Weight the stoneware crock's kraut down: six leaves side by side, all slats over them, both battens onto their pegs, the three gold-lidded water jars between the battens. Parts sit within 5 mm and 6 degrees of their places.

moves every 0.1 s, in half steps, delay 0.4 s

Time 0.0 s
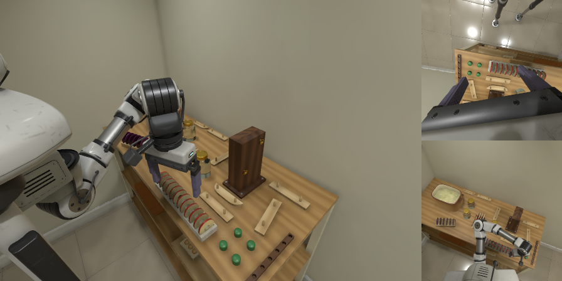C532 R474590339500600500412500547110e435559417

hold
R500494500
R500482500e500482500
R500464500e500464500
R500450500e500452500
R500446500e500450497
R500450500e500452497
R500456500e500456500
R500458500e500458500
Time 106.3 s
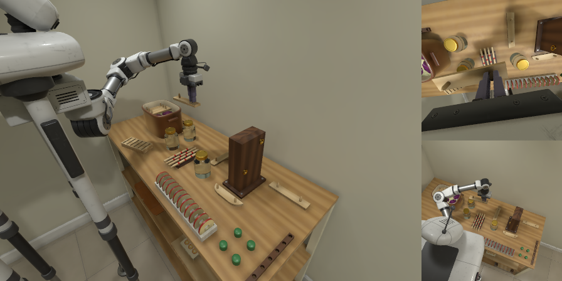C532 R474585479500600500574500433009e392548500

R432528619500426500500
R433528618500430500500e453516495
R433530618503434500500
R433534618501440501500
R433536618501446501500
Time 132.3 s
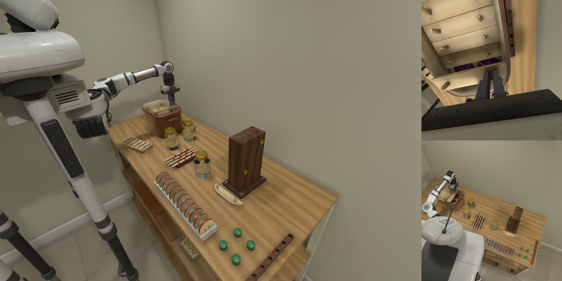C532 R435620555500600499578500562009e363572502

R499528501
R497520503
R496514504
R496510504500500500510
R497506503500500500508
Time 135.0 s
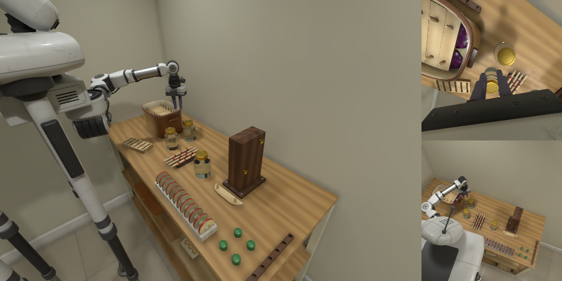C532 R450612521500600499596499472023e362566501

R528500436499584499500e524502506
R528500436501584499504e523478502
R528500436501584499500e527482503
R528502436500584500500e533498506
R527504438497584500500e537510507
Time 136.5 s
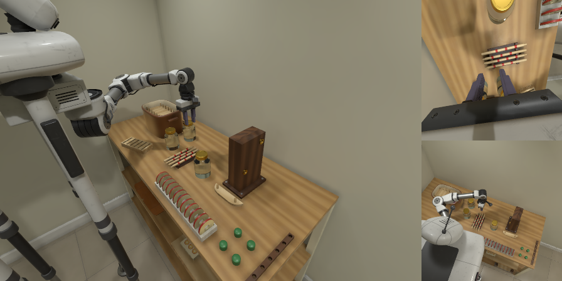C532 R472613470500600500417500445034e389569505

R531510431500584500500
R532514432500584500500
R532516429500584500500
R534518425500584500500
R536520419499584499500
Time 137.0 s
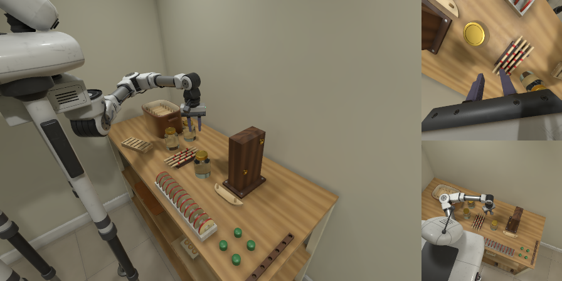C532 R478615455500600500400500507034e400566503

R539524413499584499500
R543530406500584500500
R545542398500580500500
R548552395500570500500
R544564402500546500500
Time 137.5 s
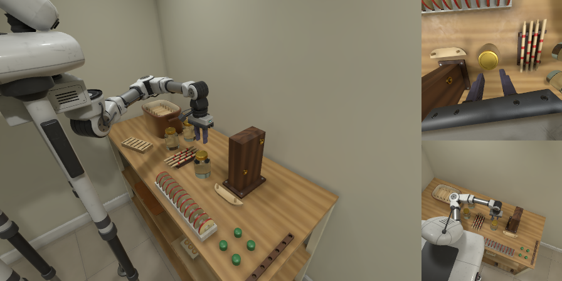C532 R486619437500600500431500572034e418570499

R537570418e571538449
R523570445
R513560471
R505544488
R501528496
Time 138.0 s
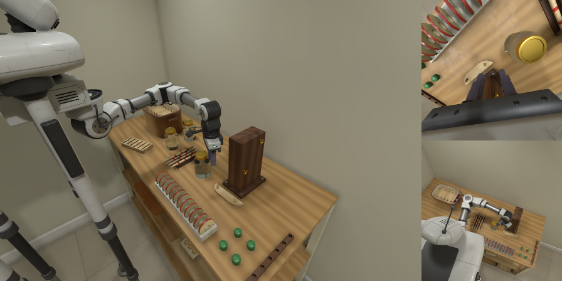C532 R497631412500600501480499598034e442575486

R500516500
R499510501
hold
hold
hold
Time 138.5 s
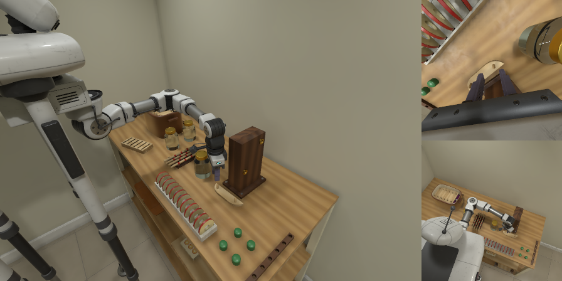C532 R499643406500600500479500598034e448582481

R506516503
R512532505500502500500
R513548507
R512554508
R509556505499500499500
R504550504
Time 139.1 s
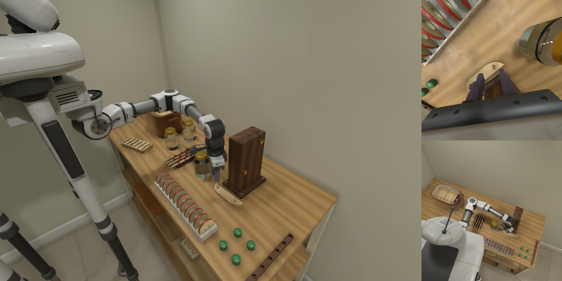C532 R499645406500600500479500598034e448583481

R501534501
R500520500500500500466
R503510500
R500506500
hold
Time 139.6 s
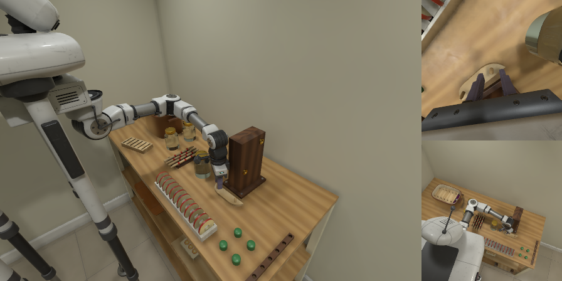C532 R502659407500600499480501598034e448590480

hold
hold
hold
hold
R500480500e499496501
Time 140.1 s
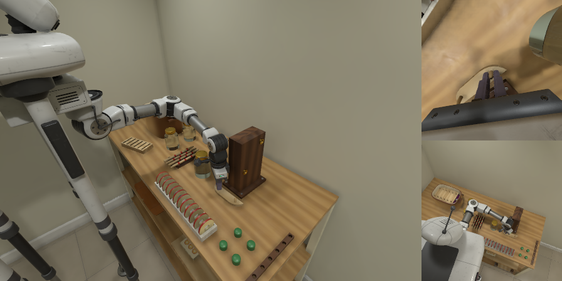C532 R502661407500600500480500598009e448590480

R500458500e499488501
R500440500
R500434500
R500432500
R500430500
R495422509
R485414522
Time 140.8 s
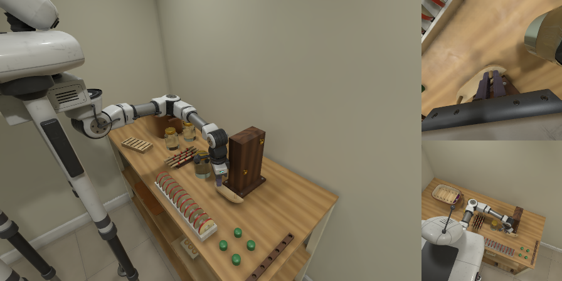C532 R502652407500600500480501598009e448586481

R468412550
R451418574
R436430593e407474564
R431442602e394482563
R428452605500492500500e385490557
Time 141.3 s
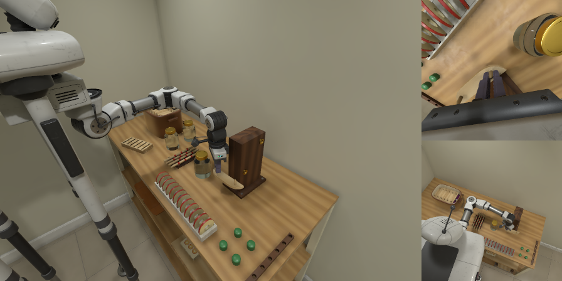C532 R501635409500600500480500598009e446578482

R427460609501482501500
R426468611501470501500e369478543
R426472614500460503500e360458532
R424476612499448501500e358460519
R424478612500440500500
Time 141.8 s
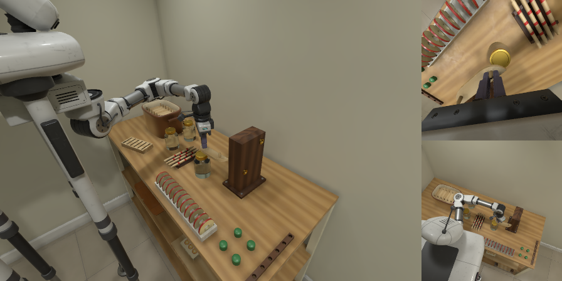C532 R486618432501600500479501598009e424571497

R424482612500436500500
R424484612500432500500
R424488612501430501500
R424490612501428501500
R426492614501430501500
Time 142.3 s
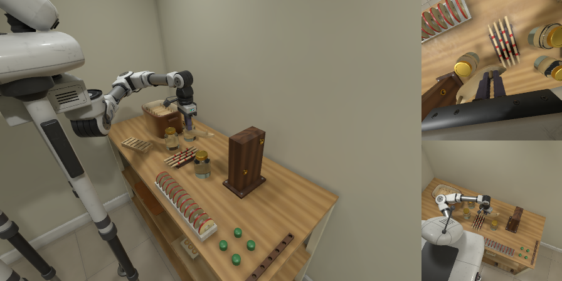C532 R468611460501600500445501583009e389565504

R426494614500432500500
R424498612500438500500
R423500614500442500500
R424504612501450501500
R426508611501458501500
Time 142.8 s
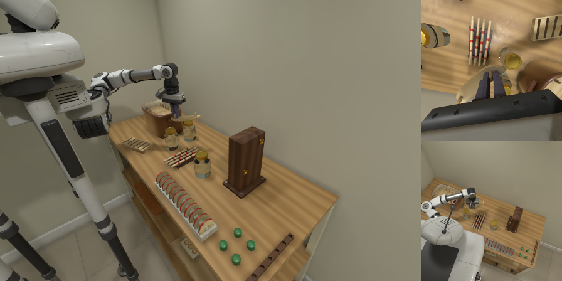C532 R449608488500600500407500537009e360564500

R429514604501472501500
R437518592500484500500
R452524570
R470528548
R486528525
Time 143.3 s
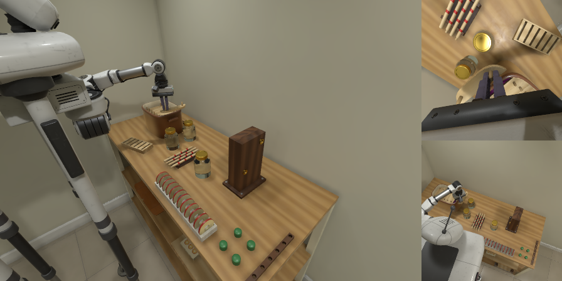C532 R431609517500600500400500490009e344565494

R496522507
R500514500
R500510500
hold
hold
